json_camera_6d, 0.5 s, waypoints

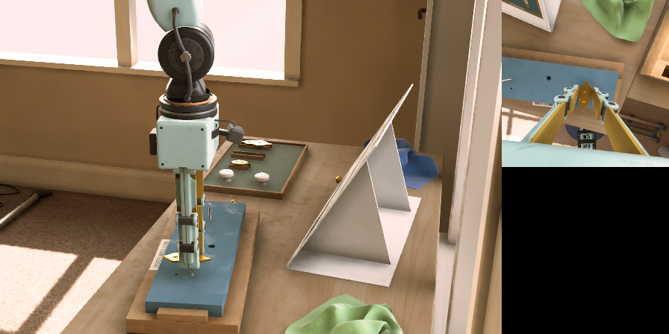R -100 135 1295, -1 93 37, -10 37 -92, 37. Base. Camera 705, 1 -93 -37
{"arm": {"position": [-0.100, 0.135, 1.295], "rotation": [0.995, 0.044, -0.087, -0.098, 0.368, -0.925], "gripper": 0.037}, "base": [0.000, 0.000, 0.000]}

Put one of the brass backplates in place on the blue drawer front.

{"arm": {"position": [-0.100, 0.162, 1.305], "rotation": [0.995, 0.046, -0.087, -0.098, 0.368, -0.925], "gripper": 0.027}, "base": [0.000, 0.000, 0.000]}
